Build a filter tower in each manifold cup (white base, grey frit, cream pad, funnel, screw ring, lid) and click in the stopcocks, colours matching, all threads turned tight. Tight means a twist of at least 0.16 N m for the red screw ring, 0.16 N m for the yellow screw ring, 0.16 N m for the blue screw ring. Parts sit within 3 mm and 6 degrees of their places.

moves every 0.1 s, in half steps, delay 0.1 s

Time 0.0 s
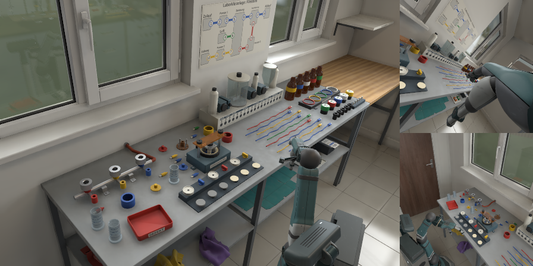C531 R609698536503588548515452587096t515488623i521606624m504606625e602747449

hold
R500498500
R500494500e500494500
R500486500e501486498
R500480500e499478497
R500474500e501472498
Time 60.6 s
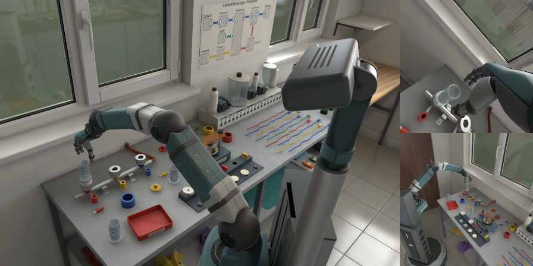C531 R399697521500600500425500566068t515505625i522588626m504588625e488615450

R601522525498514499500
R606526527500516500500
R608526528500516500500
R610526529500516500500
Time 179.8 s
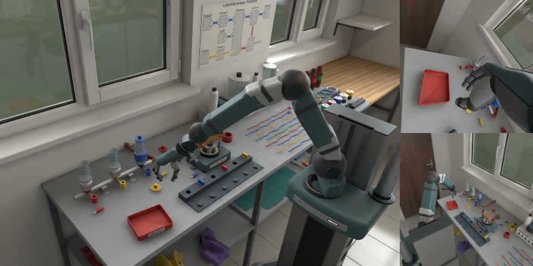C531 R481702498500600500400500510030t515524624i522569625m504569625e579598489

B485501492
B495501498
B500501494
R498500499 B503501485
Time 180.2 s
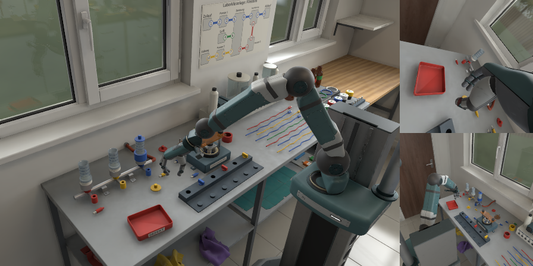C531 R485702504500600500401500512030t515524624i522569625m504569625e585598496

B504501474
B505501465
R500500500 B505501456
R501500503 B506501449
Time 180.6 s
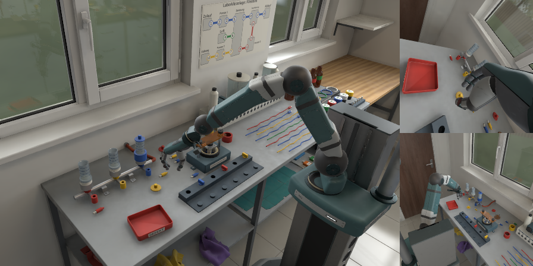C531 R484702515500600500402500519030t515524624i522569625m504569625e583598499

B507501442
B509501435
B510501429
R499500502 B511500423
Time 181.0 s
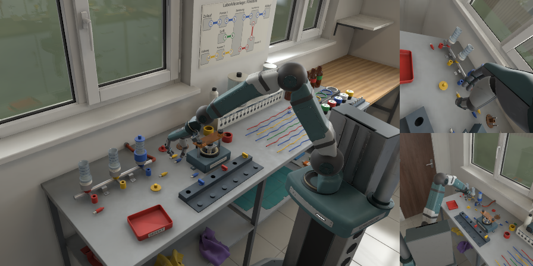C531 R487702539500600500407500536030t515524624i522569625m504569625e582598506

B511500418
B511500414
B512500412
R502500501 B512500410
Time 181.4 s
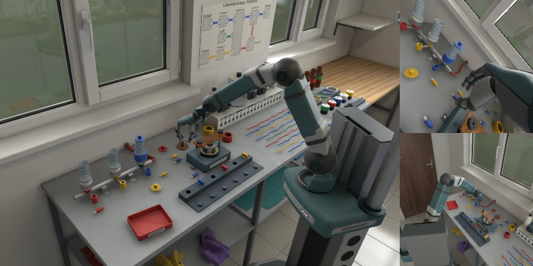C531 R496702571500600500417500556030t515524624i522569625m504569625e581598516

B512500409
B512500409
B513500411
B512500413
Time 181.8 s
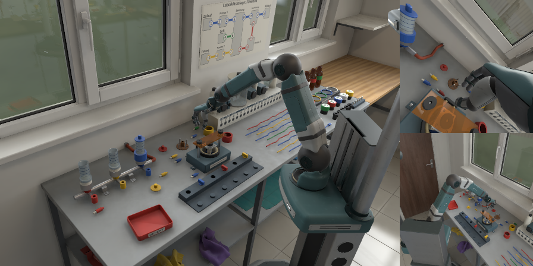C531 R514702602500600500433500575030t515524624i522569625m504569625e583598528

B511500416
B511500421
B510500427
R498500499 B510500433
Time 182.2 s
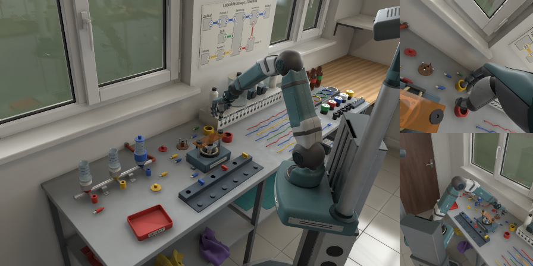C531 R536702625500600500452500588030t515524624i522569625m504569625e587598538

B508500440
B508501448
R500500500 B506501456
B505501466
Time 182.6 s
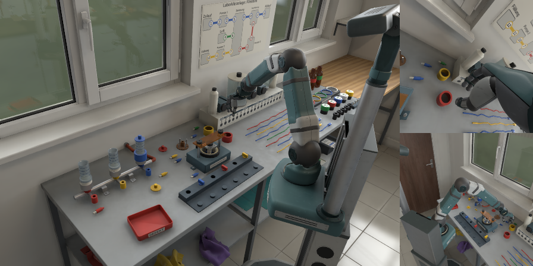C531 R555702638500600500466500594030t515524624i522569625m504569625e592598544

R498500499 B504501474
B503501485
R498500499
hold
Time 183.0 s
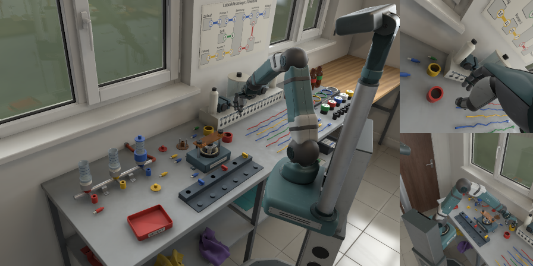C531 R563703643500600500473500596030t515524624i522569625m504569625e594598547

R501500498
hold
hold
hold
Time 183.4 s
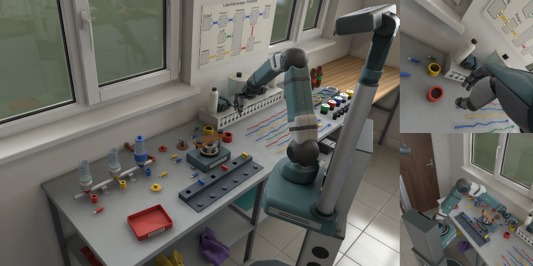C531 R563703642500600500472500596030t515524624i522569625m504569625e594598547

hold
R483496508500498500500t500493500i500508500m500508500 B500500500
R463492518500494500500t500481500i500519500m500519500
R439486531500490500500t500479500i500521500m500521500
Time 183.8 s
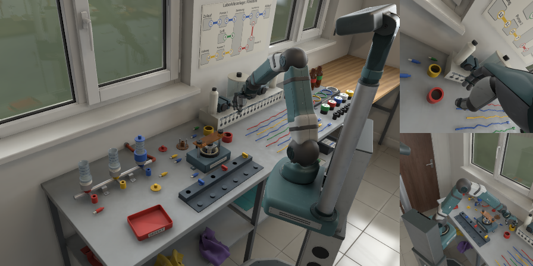C531 R561702643500600500471500596039t515520624i522574625m504574625e593598548

R422482541500488500500
R409480544500488500500
R407478545502488501500m500502500
R407478543502488501500t500499500
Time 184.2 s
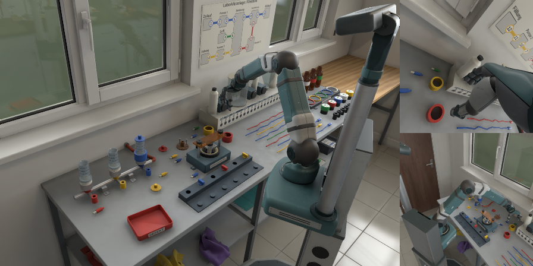C531 R545698652501600499463501593075t515502624i522592625m504592625e588603553

R413482541500490500500
R429502533500492500500
R447524524502494501500
R469554514
